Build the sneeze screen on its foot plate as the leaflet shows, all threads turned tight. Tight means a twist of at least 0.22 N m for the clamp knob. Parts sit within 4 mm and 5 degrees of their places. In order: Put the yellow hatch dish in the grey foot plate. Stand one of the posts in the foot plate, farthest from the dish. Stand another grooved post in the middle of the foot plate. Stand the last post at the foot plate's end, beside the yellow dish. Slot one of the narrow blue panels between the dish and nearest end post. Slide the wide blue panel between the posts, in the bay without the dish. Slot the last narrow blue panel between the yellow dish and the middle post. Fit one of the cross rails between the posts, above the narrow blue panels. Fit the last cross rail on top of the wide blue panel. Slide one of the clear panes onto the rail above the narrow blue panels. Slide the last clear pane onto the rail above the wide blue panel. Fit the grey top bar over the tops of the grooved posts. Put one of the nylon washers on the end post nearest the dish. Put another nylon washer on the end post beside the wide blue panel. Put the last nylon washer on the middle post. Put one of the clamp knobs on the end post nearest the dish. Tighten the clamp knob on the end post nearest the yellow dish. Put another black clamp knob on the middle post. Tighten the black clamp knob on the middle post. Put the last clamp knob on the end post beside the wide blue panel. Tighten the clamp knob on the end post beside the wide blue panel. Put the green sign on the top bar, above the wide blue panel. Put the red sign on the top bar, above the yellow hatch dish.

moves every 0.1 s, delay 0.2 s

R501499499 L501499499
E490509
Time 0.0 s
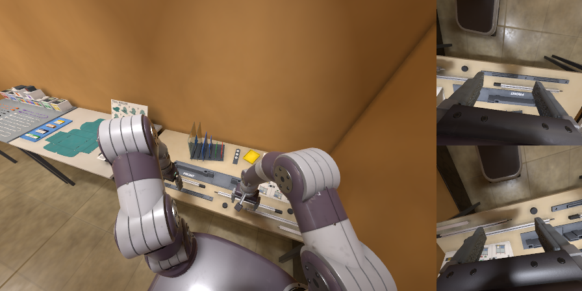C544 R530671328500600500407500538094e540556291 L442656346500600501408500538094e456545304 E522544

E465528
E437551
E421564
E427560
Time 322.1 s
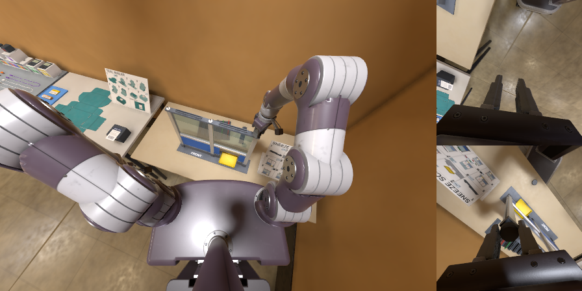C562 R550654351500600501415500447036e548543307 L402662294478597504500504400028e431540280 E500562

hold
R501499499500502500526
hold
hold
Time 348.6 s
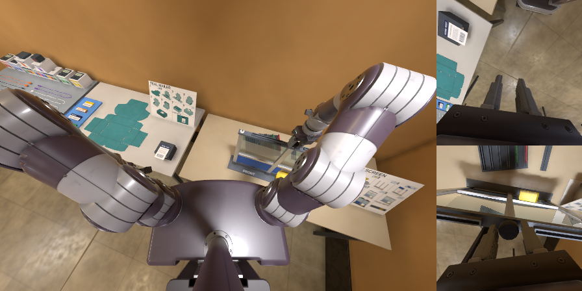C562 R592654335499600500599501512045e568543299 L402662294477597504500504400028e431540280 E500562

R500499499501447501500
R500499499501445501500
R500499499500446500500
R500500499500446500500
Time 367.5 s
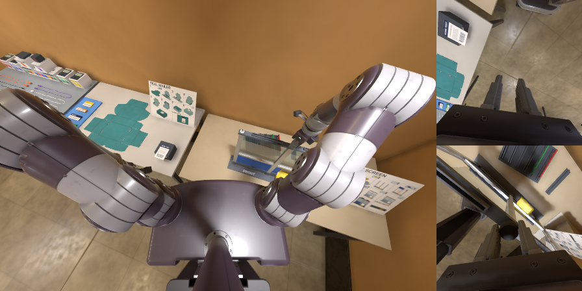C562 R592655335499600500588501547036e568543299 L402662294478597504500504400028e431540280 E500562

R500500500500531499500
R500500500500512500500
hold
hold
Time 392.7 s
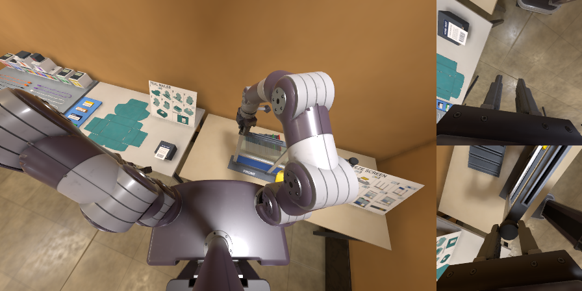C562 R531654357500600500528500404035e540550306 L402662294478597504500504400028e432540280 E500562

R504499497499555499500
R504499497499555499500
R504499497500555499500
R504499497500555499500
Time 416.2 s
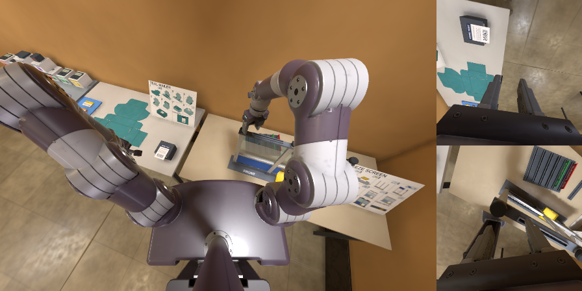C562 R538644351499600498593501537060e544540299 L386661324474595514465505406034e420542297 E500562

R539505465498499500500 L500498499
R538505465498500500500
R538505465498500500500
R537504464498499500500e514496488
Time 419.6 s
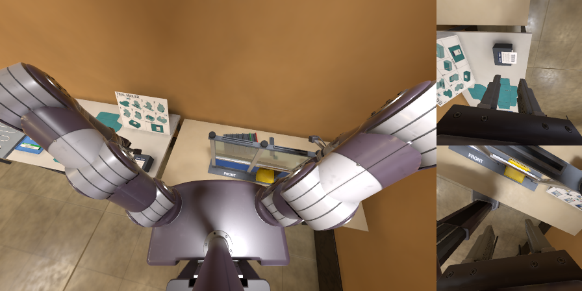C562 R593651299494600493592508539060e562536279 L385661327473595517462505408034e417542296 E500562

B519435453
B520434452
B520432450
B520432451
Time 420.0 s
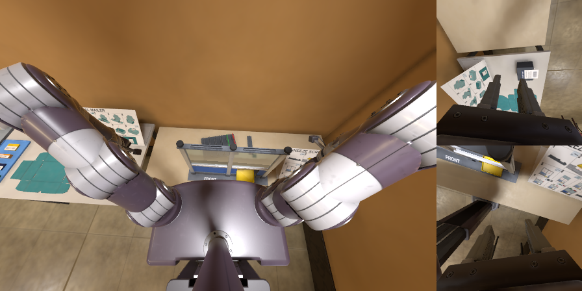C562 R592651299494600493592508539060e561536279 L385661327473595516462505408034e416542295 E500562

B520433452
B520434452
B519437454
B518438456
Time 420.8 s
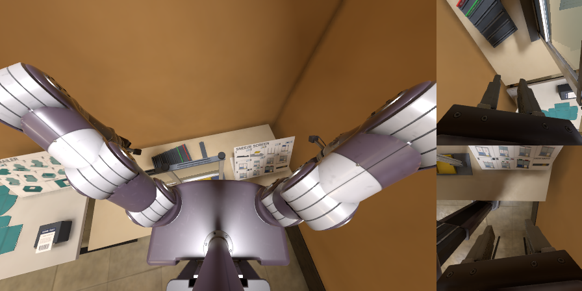C562 R592651298494600493592508539060e561536278 L385660327473595516462505408034e415542295 E500562

B511464473
B509471478
B508478484
B506484489
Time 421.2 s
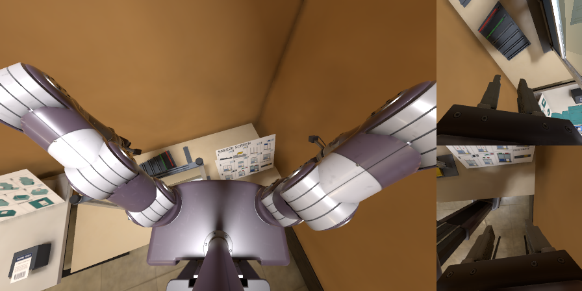C562 R592651298494600493592509539060e562536278 L384660327473595516462505408034e416542296 E500562

B503492494
hold
hold
hold
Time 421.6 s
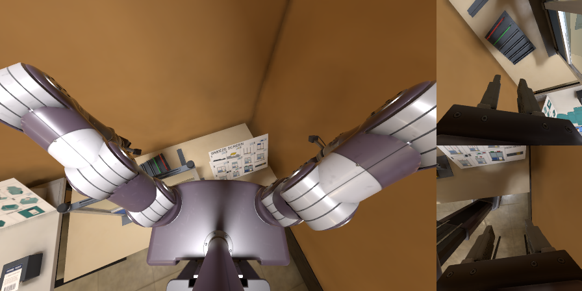C562 R591651298494600493592509539060e563536278 L384660327473595516462505408034e418542297 E500562

hold
hold
hold
L500511505498503500500
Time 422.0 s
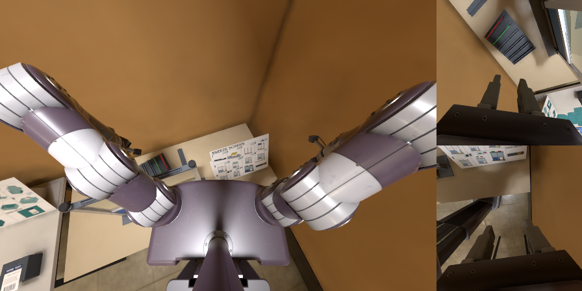C562 R592651299494600493592508539060e565536279 L385661327473595517462505408034e420542298 E500562

L497525510496505501500
L495537515495508501500
L495544518495510502500
L496548519496510502500
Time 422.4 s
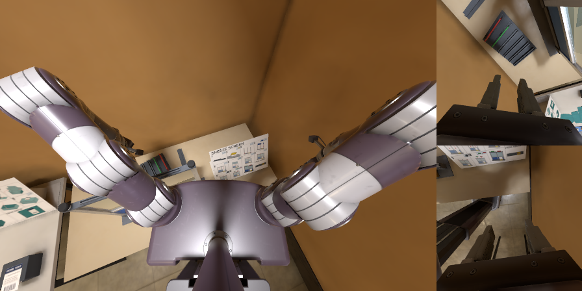C562 R592651299494600493592508539060e564536279 L384668330473595514457501410034e417547302 E500562

L498549518497511503500
L499549516498511503500
L499550514499511503500
L500550512501511503500
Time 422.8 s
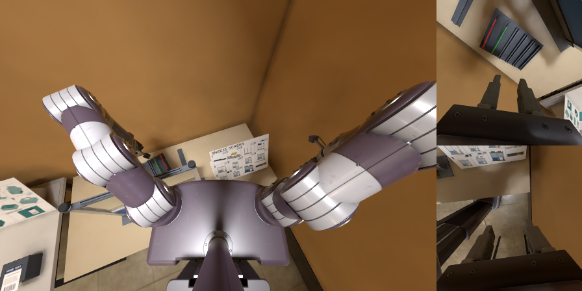C562 R592651299494600493592508539060e565536279 L383690338472595512444494418034e412566314 E500562

L500552512502512503500
L501551511504512503500
Re500499500 L502552509505512502500e504557491
L502550508507512501500
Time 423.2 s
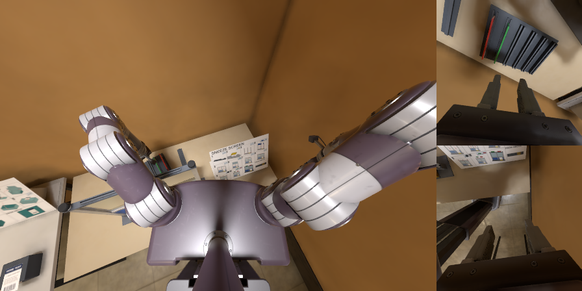C562 R592651299494600493592508539060e565536279 L382710343471594516433491427034e410589319 E500562

L503547506508512500500
L503537504507510499500
L503527502506507498500
L502514501504504499500
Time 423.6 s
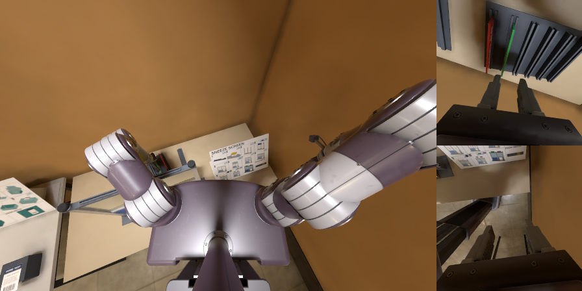C562 R592650299494600493592508539060e565536279 L383734347474592530420496441034e411612315 E500562

hold
hold
L501499499
L500501500
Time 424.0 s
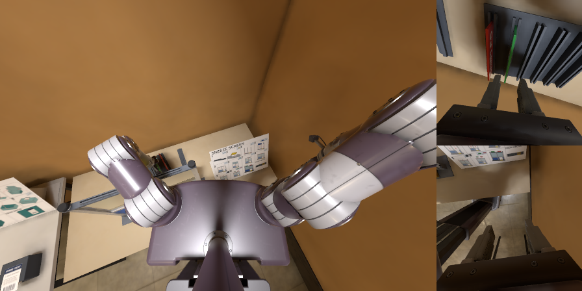C562 R592650299494600493592508539060e565536279 L383740347476591535417500445034e410621313 E500562

L499507503
L499514506501500500500
L498522507
L497526508
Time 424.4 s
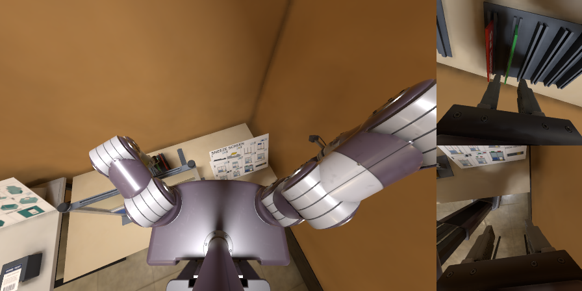C562 R592650299494600493592508539060e565536279 L383742349476591535417500445034e410622313 E500562

L497526506
L498522504
L499516502
L499510501
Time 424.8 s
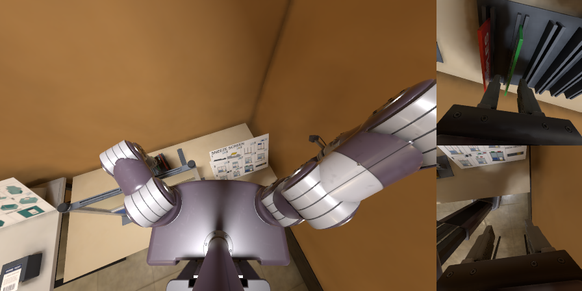C562 R592650299494600493592508539060e565536279 L382753352477591535417500445034e411634313 E500562

hold
L500500499
L500499499500500500466
hold
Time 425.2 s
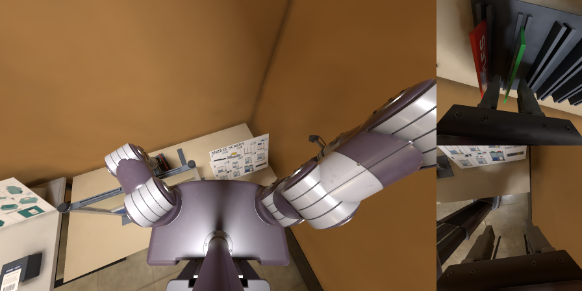C562 R592650299494600493592508539060e565536279 L381757353476590536417500445034e411641312 E500562

hold
L501500499
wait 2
L500491499
L500481499
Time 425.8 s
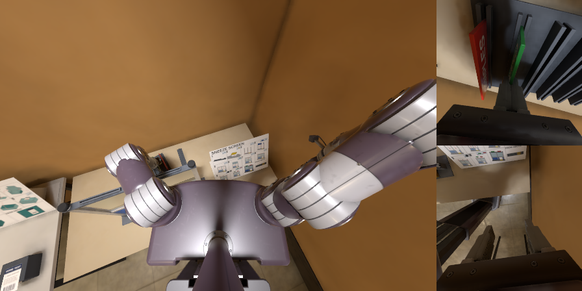C562 R592650299494600493592508539060e565536279 L381757353476591535417500445004e411641312 E500562

L500471500
L501464499
L501458498501497501500
L501454496501493502500
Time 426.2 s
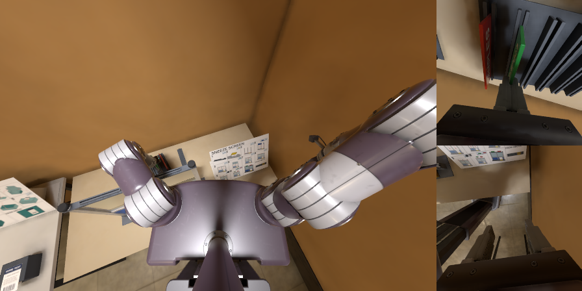C562 R592650299494600493592508539060e565536279 L382748352476590536417500445004e411633313 E500562

L500451494500490502500
L499448493499487502500
L498446494498485501500
L499446495498485500500
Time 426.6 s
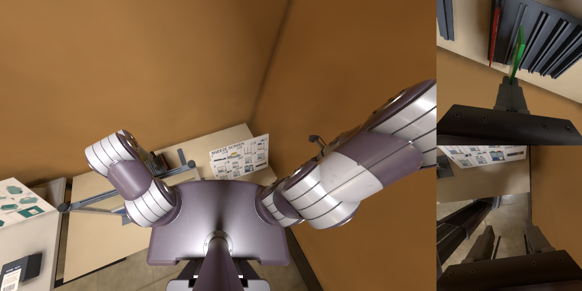C562 R592650299494600493592508539060e565536279 L382728351470589533424499435004e412613314 E500562

L499445495498485500500
L499445494498485500500
L499446493498485500500
L500445491498485500500
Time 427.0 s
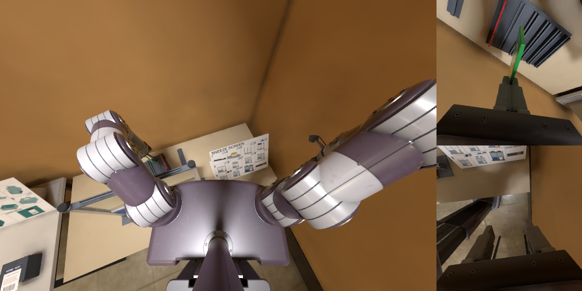C562 R592650299494600493592508539060e565536279 L381704348463590524440497420004e415590316 E500562

L501444490499486501500
L501446489500486501500
L501445489501485500500
L502446489501486500500
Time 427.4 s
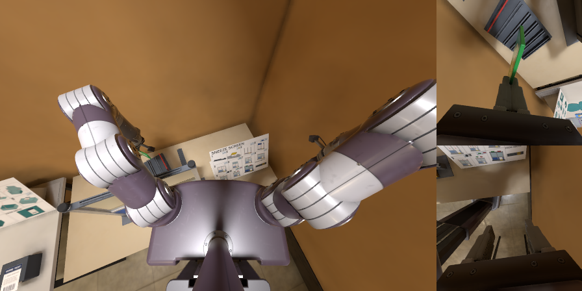C562 R592650299494600493592508539060e565536279 L381680345459590515459496409004e418567315 E500562

L502446488501486501500
L503446487501486500500
L503447486501486500500
L503450487501487499500
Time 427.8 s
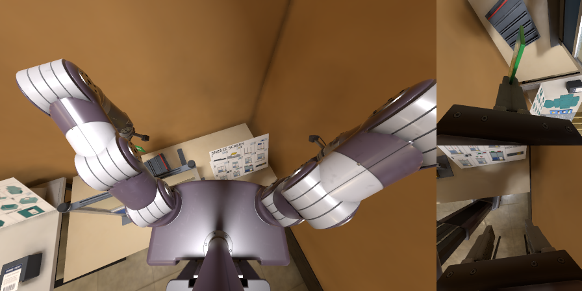C562 R592650299494600493592508539060e565536279 L382657340456589508478498402004e425547308 E500562

L503457490501489498500
L502467493501492498500
L501482496
L500494499500498500500
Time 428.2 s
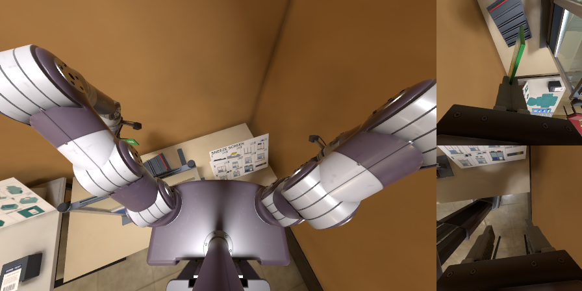C562 R592650299494600493592508539060e565536279 L383637336456590503496501400004e432534296 E500562

hold
hold
hold
hold
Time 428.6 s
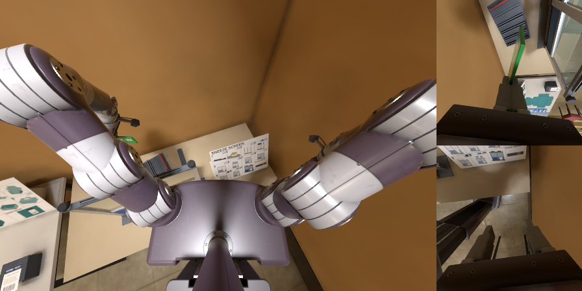C562 R592650299494600493592508539060e565536279 L384634335457590502498501400004e434533293 E500562

B498499504
B493497516
B486494533
B479490548
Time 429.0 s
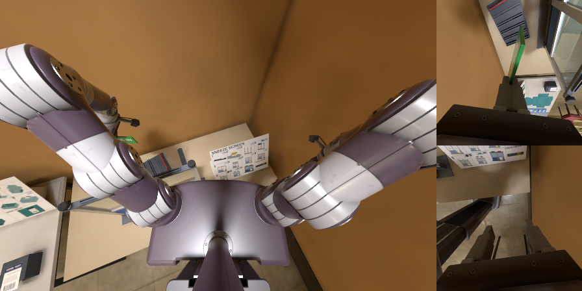C562 R592650298494600493592508539060e565536278 L384634335457590501498501400004e434533293 E500562

B475488559
B472486565
B473486564
B475487559
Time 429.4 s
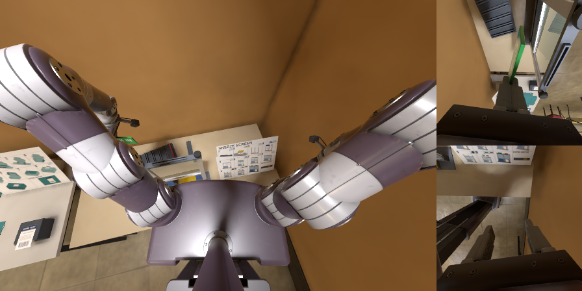C562 R592650298494600493592508539060e565535278 L384634334457590502498501400004e435533295 E500562

B480490548
B486494534
B493497517
hold
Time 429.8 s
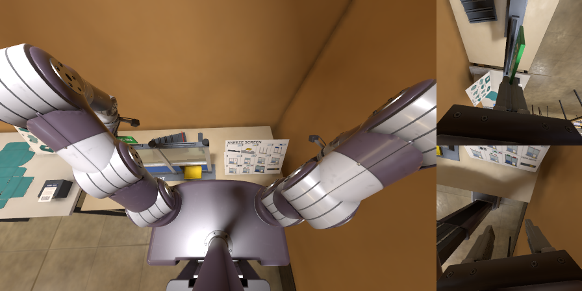C561 R592650299494600493592508539060e564536280 L383634335457590502498502400004e434533296 E500562

hold
hold
hold
hold
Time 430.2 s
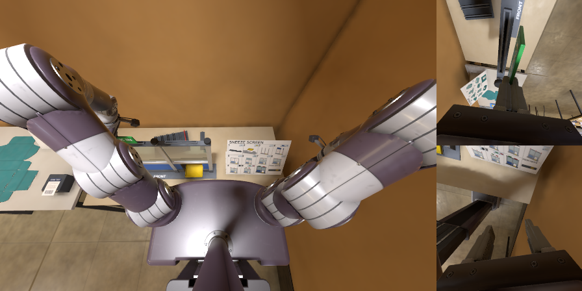C562 R592650299494600493592508539060e565536279 L384634335457590502498501400004e434533293 E500562

L501503502
L502508507500499500500
L502512511
L501513511500499499500
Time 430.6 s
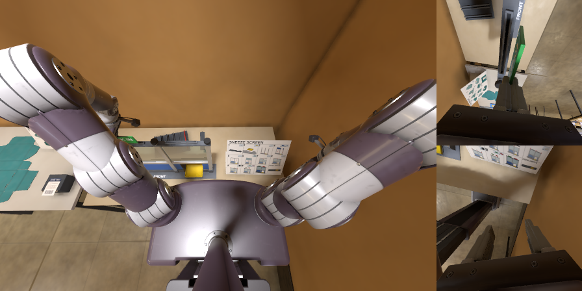C562 R592650299494600493592508539060e565536280 L384635336457590501499501400004e434533294 E500562

L501511508
L501508503
hold
L500500498
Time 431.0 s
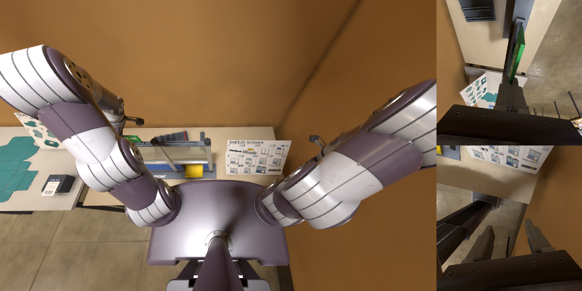C562 R592650299494600493592508539060e565536279 L384641340458591500500501400004e432537299 E500562

hold
hold
L500502500
L500505501
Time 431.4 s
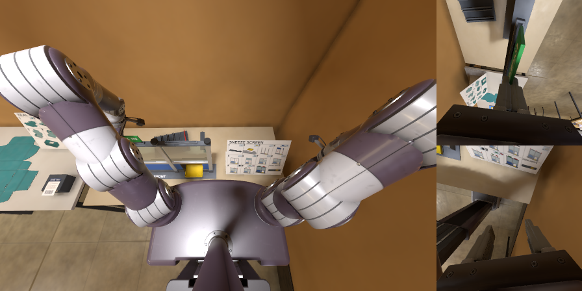C562 R592650299494600493592508539060e565536279 L384641340458591501500501400004e431537301 E500562

L500507501
L500508500
L500507499
L500506499
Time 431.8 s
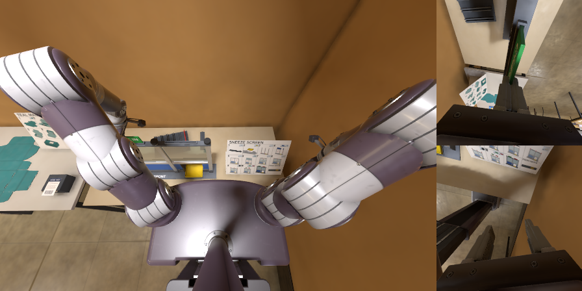C562 R592650299494600493592508539060e565536279 L384644341458591500500501400004e431538302 E500562

hold
hold
hold
R500500495501500499500 L500501499500500500524
R500501491 L500499499
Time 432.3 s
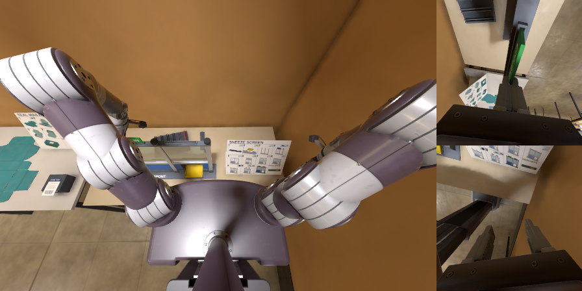C562 R592650299494600493592508539060e565536279 L384646341458591501500501400004e430539304 E500562

R499501489501500498500e499496496 L500492499e500501500
R500500489501499498500e499496496 L500482499e506493490
R500500493e500498498 L500474499500501501500e509489485
L500472499500502501506
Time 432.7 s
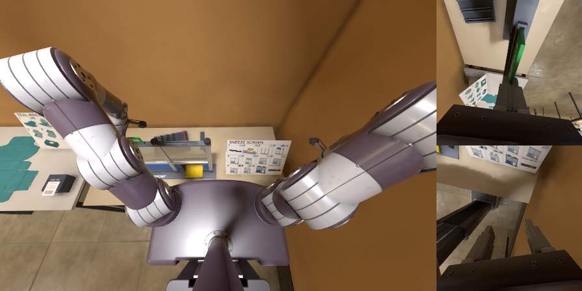C562 R592651296496600495592506539060e564535278 L384645341458591501500501400005e430539303 E500562

L500478499500503502500
R501500499 L499486499499504503500
L499494500
L500498500
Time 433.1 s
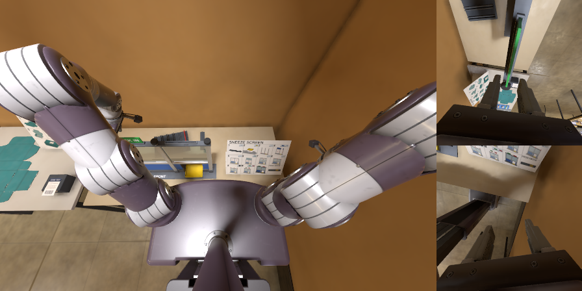C562 R592651294496600495591505540060e564534277 L384634341456590502497501400034e434535297 E500562

hold
hold
hold
B502499497
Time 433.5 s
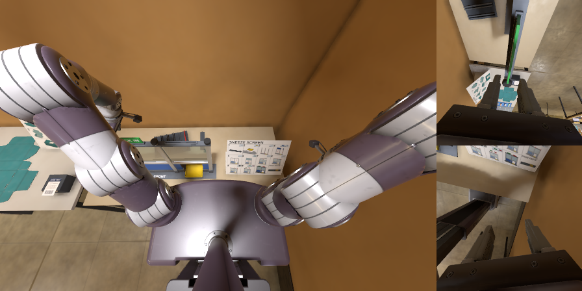C562 R592651294496600495591505540060e564534277 L384633341454589502495500400034e435534296 E500562

B507497487
B515494470
B523490454
B530487442
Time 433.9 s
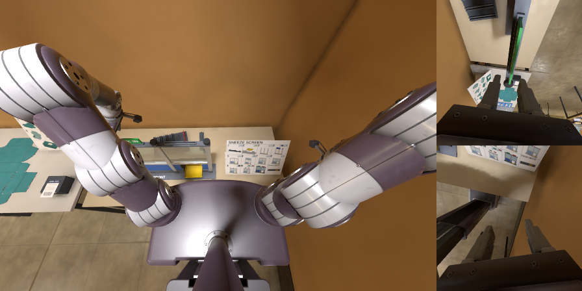C561 R592651294497600495591505540060e565534278 L384633341454589502495500400034e435534297 E500562

B533486437
B533486436
B530486439
B525489449
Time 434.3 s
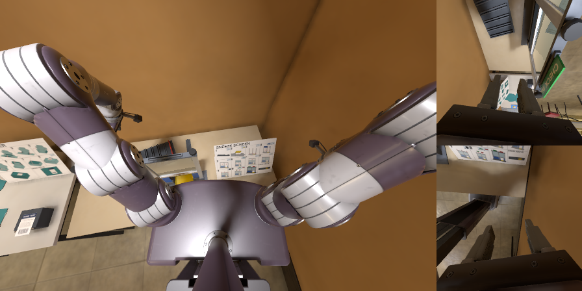C562 R592651294496600495591505540060e565535277 L384633341454589502495500400034e435534296 E500562

B518492465
L498499495501500500500 B509496482
hold
hold
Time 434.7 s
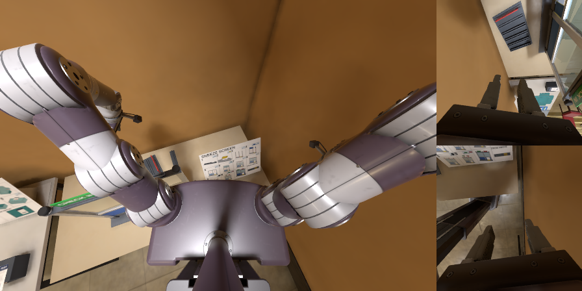C562 R592651293496600495591506540060e564534275 L384633340454589502495499400034e435534295 E500562

hold
hold
hold
hold
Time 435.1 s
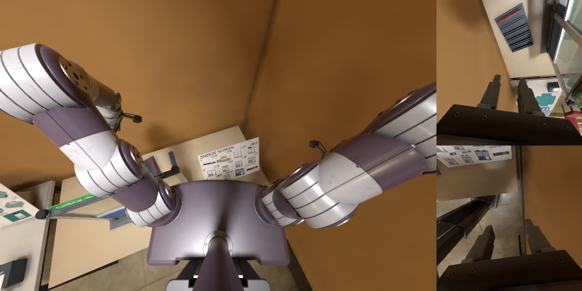C562 R592651294496600495591505540060e564534277 L384633341454589502495500400034e435534296 E500562

hold
hold
R499499498
hold
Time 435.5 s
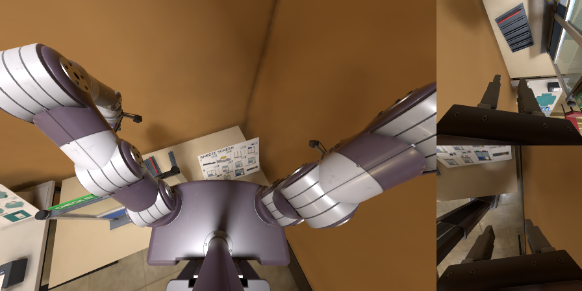C562 R592651294496600495591505540060e564534277 L384633341454589502495500400034e434534295 E500562

L499508500500502500500
L499520501500504501500
L497533503499507502500
L496545504498510503500
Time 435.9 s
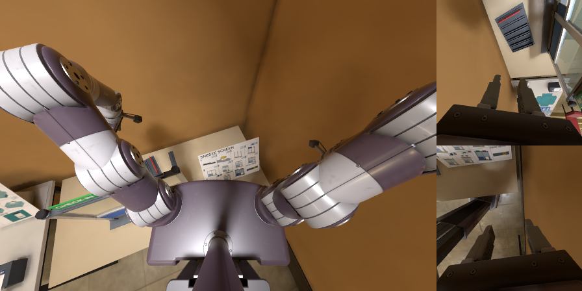C562 R592651294496600495591505540060e564534277 L384635341454589503494500400034e434535297 E500562

L495551504498512502500
L496554505498514500500
L497553505498514499500
L496553505498514499500
